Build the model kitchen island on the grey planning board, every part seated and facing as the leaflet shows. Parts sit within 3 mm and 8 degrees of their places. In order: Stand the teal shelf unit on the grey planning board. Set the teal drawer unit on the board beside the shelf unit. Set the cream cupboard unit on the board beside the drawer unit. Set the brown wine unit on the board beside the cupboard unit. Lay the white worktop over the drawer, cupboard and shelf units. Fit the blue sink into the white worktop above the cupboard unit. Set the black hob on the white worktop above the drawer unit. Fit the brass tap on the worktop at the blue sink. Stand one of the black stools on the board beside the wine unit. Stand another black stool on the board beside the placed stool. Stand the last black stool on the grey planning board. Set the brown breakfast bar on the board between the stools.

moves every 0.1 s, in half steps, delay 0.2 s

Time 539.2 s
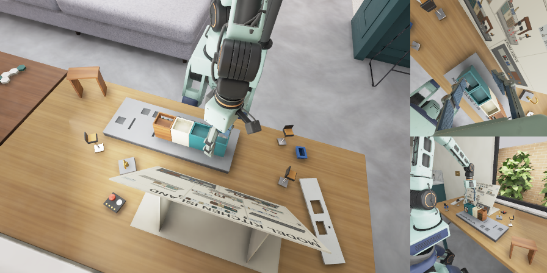C558 R517633330498600500440499420074e530515403

R602504442498536500500
R602504442498536498500
R602504442498536498500
R602506442500536498500e556540458
R602508442500536498500
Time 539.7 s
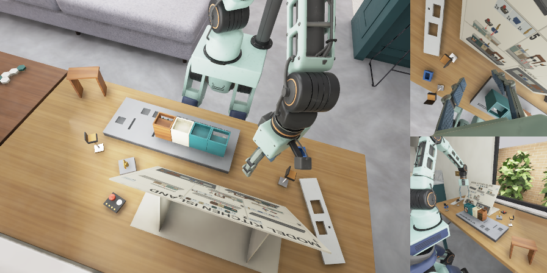C558 R548634312498600500415499448074e542522391

R601512440498536500500
R599514440498534500500
R600524442498532498500
R594536445498528498500
R583550451498522498500
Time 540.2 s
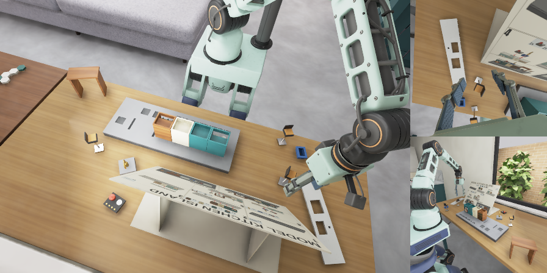C558 R576637297498600501402499479074e557536378

R568560460498514498500
R546564472
R524562484498502498500
R509548492
R501532496
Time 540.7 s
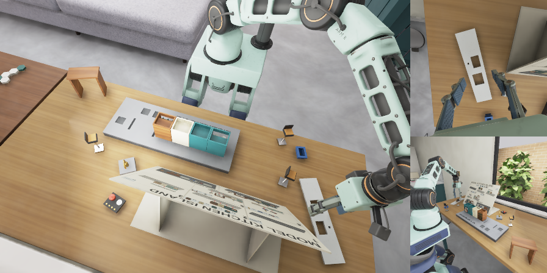C558 R594650287498600501400499493074e568556366

R498516498500500498500
R498504500
hold
hold
R501510496
